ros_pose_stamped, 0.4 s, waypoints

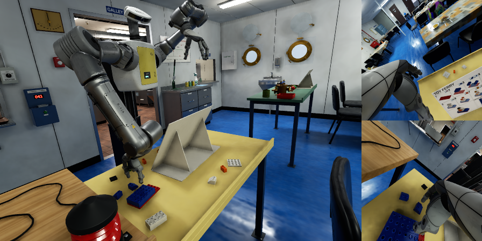R 273 -519 75, -1 0 -100, -94 33 1, 38, tips 12 13 134, 16 89 135, 6 47 80, -11 43 71. L 432 -42 542, -9 5 -99, -97 21 10, 104, tips 9 10 133, 25 -112 135, 6 -113 135, -11 -113 131. Base. Camera 683 -1054 477, -32 91 -27, 95 31 -8
right_pose: {position: {x: 0.2734, y: -0.5187, z: 0.0746}, orientation: {x: 0.577, y: -0.817, z: -0.004, w: 0.003}}
right_gripper: {position: 0.0383}
right_thumb: {thumb_x: 0.0124, thumb_y: 0.0132, thumb_z: 0.1342}
right_index: {index_x: 0.0163, index_y: 0.0886, index_z: 0.1355}
right_middle: {middle_x: 0.0063, middle_y: 0.0468, middle_z: 0.0805}
right_ring: {ring_x: -0.0106, ring_y: 0.0433, ring_z: 0.0709}
left_pose: {position: {x: 0.4321, y: -0.0418, z: 0.5418}, orientation: {x: 0.626, y: -0.778, z: -0.049, w: 0.021}}
left_gripper: {position: 0.1037}
left_thumb: {thumb_x: 0.0088, thumb_y: 0.0099, thumb_z: 0.1331}
left_index: {index_x: 0.0249, index_y: -0.1125, index_z: 0.1348}
left_middle: {middle_x: 0.0065, middle_y: -0.1126, middle_z: 0.1353}
left_ring: {ring_x: -0.0114, ring_y: -0.1132, ring_z: 0.1313}
base: {forward: 0.0000, left: 0.0000, turn_left: 0.000}

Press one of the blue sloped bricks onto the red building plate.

right_pose: {position: {x: 0.2387, y: -0.4910, z: 0.0626}, orientation: {x: 0.550, y: -0.835, z: -0.016, w: 0.007}}
right_gripper: {position: 0.0336}
right_thumb: {thumb_x: 0.0133, thumb_y: 0.0163, thumb_z: 0.1340}
right_index: {index_x: 0.0154, index_y: 0.0825, index_z: 0.1353}
right_middle: {middle_x: 0.0073, middle_y: 0.0468, middle_z: 0.0805}
right_ring: {ring_x: -0.0106, ring_y: 0.0433, ring_z: 0.0719}
left_pose: {position: {x: 0.4324, y: -0.0419, z: 0.5417}, orientation: {x: 0.626, y: -0.778, z: -0.048, w: 0.021}}
